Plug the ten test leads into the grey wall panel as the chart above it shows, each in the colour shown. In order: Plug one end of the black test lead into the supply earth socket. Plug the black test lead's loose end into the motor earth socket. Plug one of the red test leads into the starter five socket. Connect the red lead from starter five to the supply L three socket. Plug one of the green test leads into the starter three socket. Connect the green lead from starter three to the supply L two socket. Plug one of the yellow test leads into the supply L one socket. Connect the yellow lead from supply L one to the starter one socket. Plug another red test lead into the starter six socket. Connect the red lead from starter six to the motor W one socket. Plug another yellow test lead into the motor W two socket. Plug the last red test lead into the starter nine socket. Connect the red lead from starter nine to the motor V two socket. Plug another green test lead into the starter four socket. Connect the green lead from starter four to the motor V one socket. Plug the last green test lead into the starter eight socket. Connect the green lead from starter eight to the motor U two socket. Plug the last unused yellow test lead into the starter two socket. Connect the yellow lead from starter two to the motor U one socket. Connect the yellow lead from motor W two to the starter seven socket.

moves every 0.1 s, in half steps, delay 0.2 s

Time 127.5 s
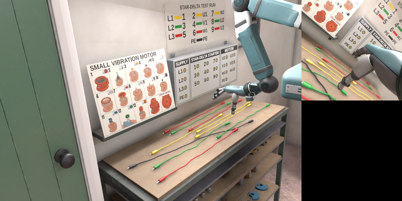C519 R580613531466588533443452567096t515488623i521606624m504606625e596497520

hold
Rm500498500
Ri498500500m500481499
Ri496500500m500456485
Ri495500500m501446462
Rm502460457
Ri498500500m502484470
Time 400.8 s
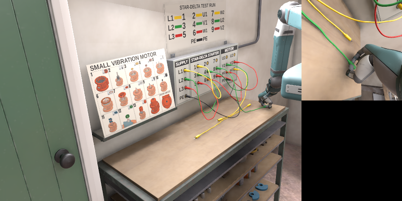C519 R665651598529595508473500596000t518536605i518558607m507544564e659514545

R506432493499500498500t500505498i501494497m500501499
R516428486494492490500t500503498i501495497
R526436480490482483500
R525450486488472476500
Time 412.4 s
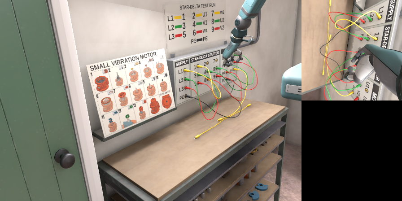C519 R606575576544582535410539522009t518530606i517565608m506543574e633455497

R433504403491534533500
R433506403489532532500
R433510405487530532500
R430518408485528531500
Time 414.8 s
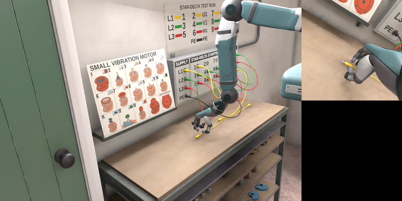C519 R548642519480597483438501579009t517529606i517565608m506543574e581504506

R484540527
R485542523502502501500
R492532512
R499520504
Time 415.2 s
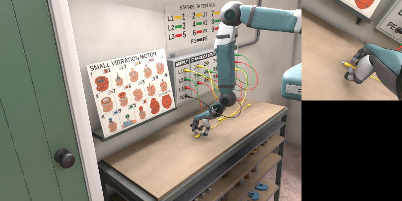C519 R546649523479597484439500579009t517529606i517565608m506543574e581511508

R502512501
hold
hold
Rt500505500i501495500
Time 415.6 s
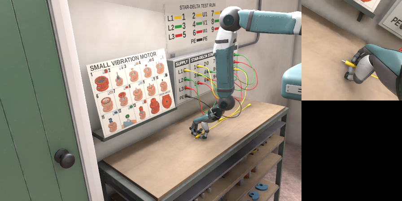C519 R546651523479597485439499579009t518530606i518565608m506543574e580513508

hold
R499504502i501495500
Ri500495500
R500504500i500495500
Rt499502500i500495500
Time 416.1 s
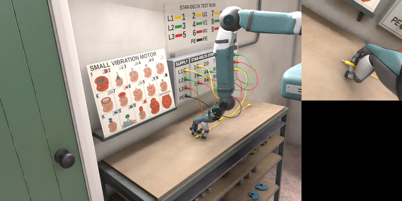C519 R546651523479597485439499579003t518533606i518559608m506543574e580513509

Rt500500499i501498499
Rt500505497i501494496m500500498
Rt501510495i502490494m500500497
Rt501511495i502490494m500500497
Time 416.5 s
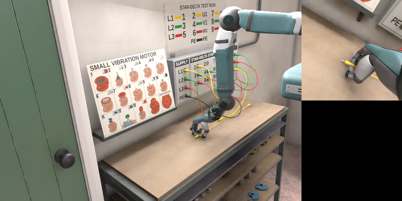C519 R546651523479597485439499579001t518534605i519557607m506543573e580514509

Rt501511495i502489495m500500497
Rt501511495m500500497
Rm500500497
R500502500m500500497
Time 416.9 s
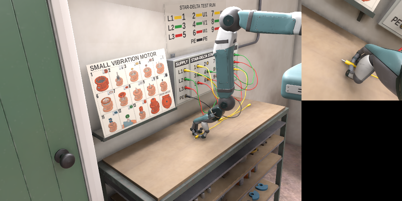C519 R546651523479597485439499579000t518535605i519556607m506543569e580514509

hold
Rm500500497
hold
R500500500
R500494500m500501498
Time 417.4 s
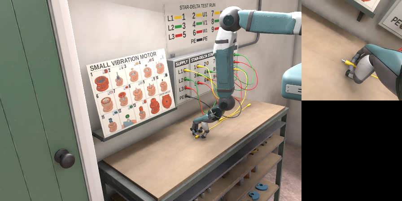C519 R546651523479597485439499579000t518535605i519556607m506543565e580514509

R500482500t501510495i502491495
R502454499t500506497i501494497
R507428498498502499500t500505498i500496498m500501499
R513406499498506501500
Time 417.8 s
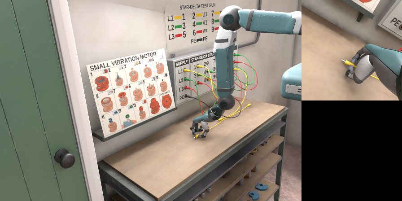C519 R546647523479597485439499579000t518535606i519556607m506544563e581509508

R521394498496508501500i501495497
R530388498494510498500t501507497i501493497
R532386498492510498500t501508496i501492496
R534388499492512500500t501509495i502491495
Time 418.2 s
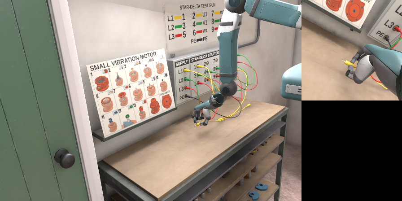C519 R549628523478596484443501582001t518535606i519556608m506545562e589488504

R535388501492514500500t501511494i502490494
R540390513490520499500t501512493i502489493
R544396527485528500500t501512494
R548410542482536499500t502513493i501488493
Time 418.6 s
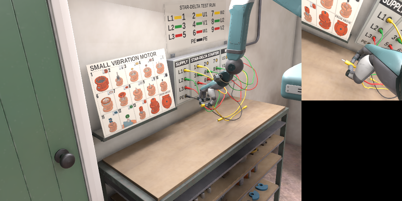C519 R558602524476595480453507588000t518535606i520556608m506545562e606466496

R552426554479542500500
R551442564479546500500
R549456570479546500500
R548468573479546500500
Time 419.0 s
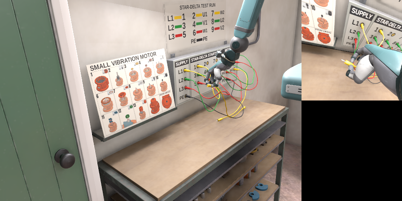C519 R566587531469592475476517595000t518535606i519556608m506545562e622455490

R548478575481548501500
R548486575481548503500
R548490575481546501500
R549492578483546502500
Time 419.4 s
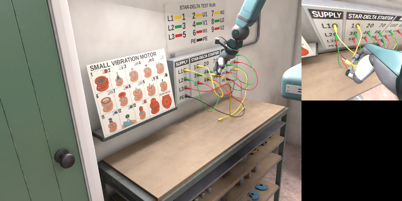C519 R575580546459588474509532594000t519536606i519556608m506545562e628454492

R549492580482546503500
R549494578482546503500
R549494580483546502500
R545494585483546502500
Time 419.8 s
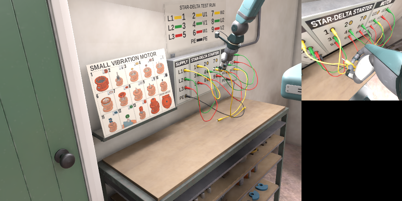C519 R584578562449583478538544581000t519536606i519556608m506545562e630456498

R535494591485544502500
R510500592487532503500
R487506586491520502500
R473508567
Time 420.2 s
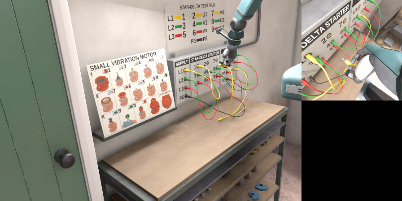C519 R591577580442580486560554559000t519536606i519556608m506545562e631462509

R470506548500500500500
R475504530
R482504520502498501500
Rt501511495i502489494
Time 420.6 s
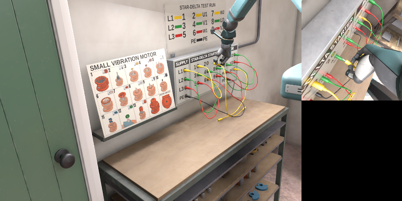C519 R586578593441580486563556554000t519536606i519556608m506545562e627469516

Rt500507497i501493496
Rt500505498i500494497
R500498500
Rt501506497
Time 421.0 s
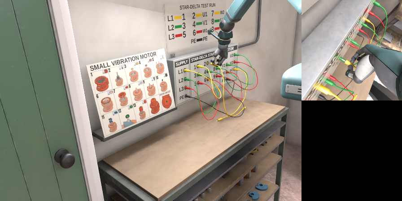C519 R584579595441580486563556555000t518535606i519556608m506545562e626470517

R498500501
R494500507498502499500
R490500512496504499500
R490500512
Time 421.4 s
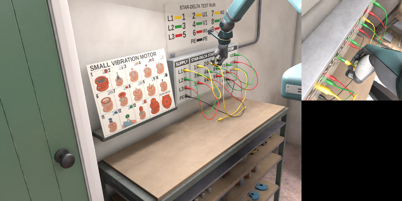C519 R584579595441580486563556555001t518535606i519556608m506545562e626470518

R492500508
R495498505
R497498503
R499498504
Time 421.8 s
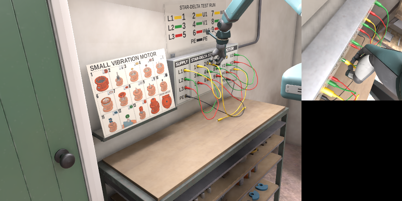C519 R582579597441580486564556553001t518535606i519556608m506545562e625472519

R498498506
R498494508t501507497
R498494508t501508497i501492496
R498496506t502509496i502491495
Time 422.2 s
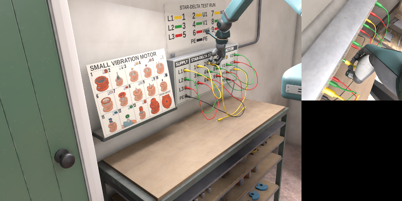C519 R582578598441580486564556553001t518535606i519556608m506545562e625472519

Rt502511495i502490494
Rt502512494i502489493
Rt502513493i502488492
Rt503516491i503484490m500500501
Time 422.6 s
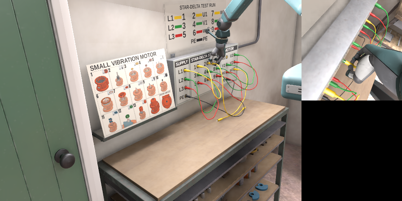C519 R582578598441580486564556553000t518536606i519556608m506545562e625472519

R495500503t504523484i502477481
R493502504500498500500t505525482i503476479
R492502508t506526481i506476480
R489500511t506526482
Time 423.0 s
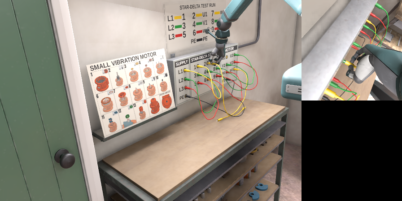C519 R581578598441580485563556553000t517536606i519556608m506545563e625473520

R488502513
R488500513
R488500515500498500500
R488500515
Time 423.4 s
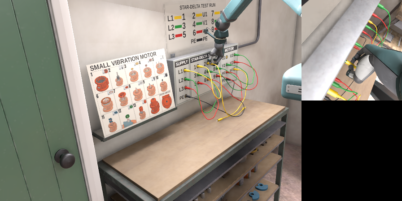C519 R580578599441580485563557553000t517536606i519556608m506545563e624474520

R489498509
Rt505525482m500500499
hold
hold
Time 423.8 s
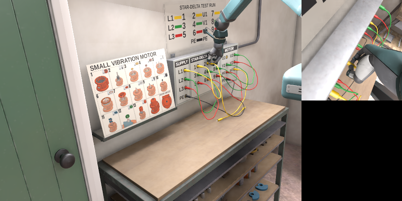C519 R580578600441580485563557553000t517537606i518556608m506545563e624474521

R495498505t503518488i504481487
R498498501t501506497i501494497
R498498499t500499500i500501500
R498500499500500500500t500496501i500503500
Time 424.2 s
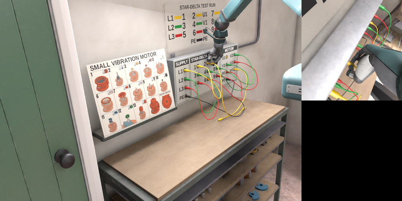C519 R580578600441580485563557553000t517537606i519556609m506545562e624474520

Rt500494501i499505499m500500501
Rt501489501i499510499m500499505
Rt501494500i499510499m500498507
Ri500504499m500498508
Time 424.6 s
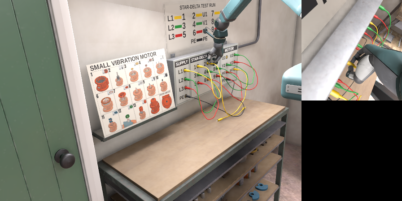C519 R579577600441580485563556553006t516532607i518561608m506545563e624474520

R506496500m500500506
R513488497500502500500i500498500m500500504
R534480480500504500500
R562474455500508500500m500500502
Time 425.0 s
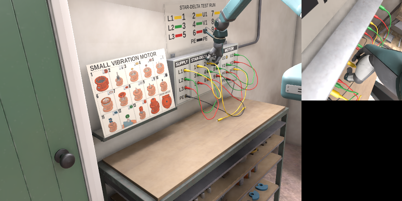C519 R580577600442580485563556553013t517527607i518568607m506543572e625473520

R583484438502504499500
R591506432507492498500
R590532438510480494500t500505500i500495500
R588552445513470491500
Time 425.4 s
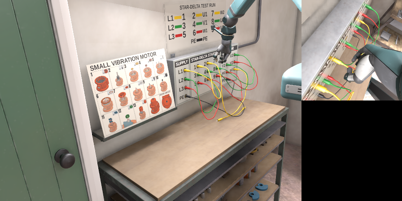C519 R594573590441580488565555552013t517527607i517567608m506543574e633463511

R587562449516466488500i500495500
R584564451518464486500i500495500
R584564451517464484500t500501500i500495500
R586566453517466482500t500502500i500495500
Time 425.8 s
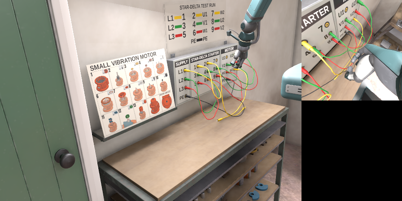C519 R614586577451586485553543574005t517532607i518561608m506543574e639460509

R583570456518464480500t500503500i500495500
R577572463518462478500t500504500i500495500
R570572472517460476500i501495500
R562572480518460474500t500503500
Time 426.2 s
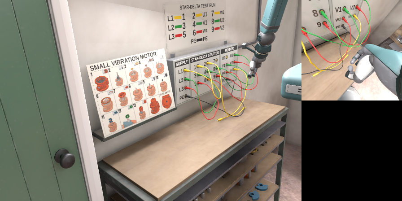C519 R629599569465593485538528588000t517534607i519556608m506543574e644464515

R551570489516460473500t500503499
R542566499516460471500t500503499
R533564507514460471500t500504500
R526564511514460471500t500504500
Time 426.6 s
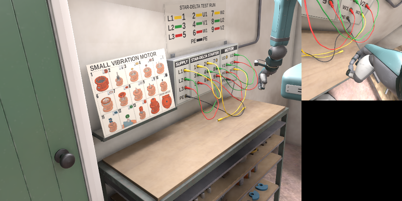C519 R642614565488599490514512598000t517538606i519552608m506543574e648474526

R519562515514460471500t500500499i500499499
R516560519512460470500t500501498i500497498m500500498
R516560519512462470500m500500497
R514562518512462470500t501502499m500500497
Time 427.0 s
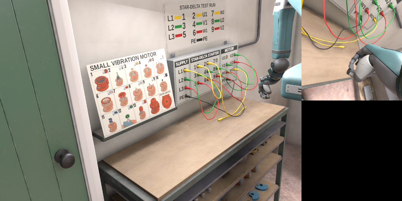C519 R647628568511599500486502599000t517540606i519552608m506543574e650488536

R502558530512462470500m500500497
R482552551512462472500m500500497
R458538569510466480500t500501499i500499499m500500498
R436520580505474491500t500496501i499505500m500500501
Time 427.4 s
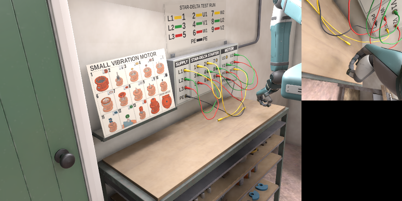C519 R650640575530594514459499591000t518539606i519551608m506543570e648503543

R431506578503482497500t500491501i499512500m500499503
R441500565500488500500t500490501i498513500m500500505
R454500545500492500500m500500502
R468500533t500497500m500501502
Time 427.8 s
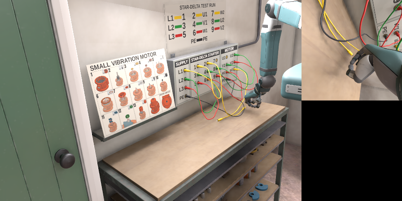C519 R637644592533591523443500582005t518532607i518561607m507543572e640508544

R480500519502498501500
R490498508
R496498501500500500500
hold
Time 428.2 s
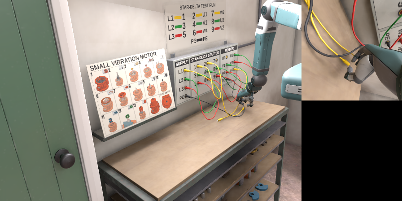C519 R632644597532591524441500581010t517529607i517565608m507544574e638509544

hold
R495524505500500500500
R491544510500498500500
R492538508
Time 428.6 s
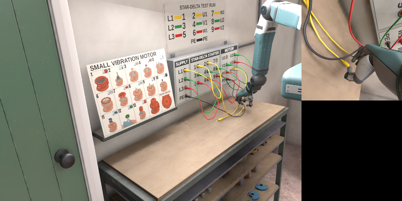C519 R632644597532592524441500581010t517529607i517565608m507544574e638510544

R497518503
R500506500
hold
R501504498498500499500i500499501
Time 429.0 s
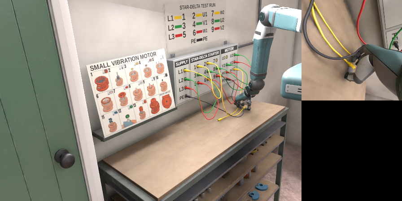C519 R631650599532591524440500580010t517529606i517565607m507544574e637515545

Rt500505500i500495501
hold
R501506498i500495500
Ri501494500
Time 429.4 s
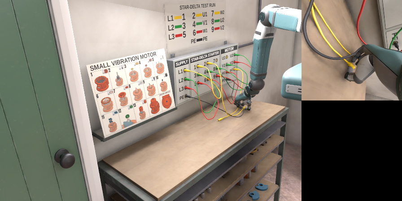C519 R630650599532592524440500580006t517532606i518563608m507544574e637515545

hold
Rt501501500i501495500
Rt501497500i501494500
Rt500498499i500498499
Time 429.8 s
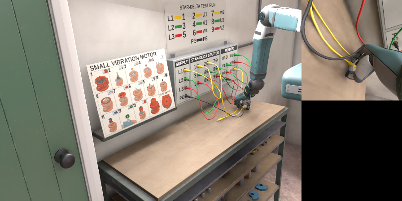C519 R630650600532592524440499580003t517534606i518561608m507544574e637515545

Rt500504498i501494497m500500499
Rt501511496i502491495m500500497
Rt501513494i502488494
Rm500500497
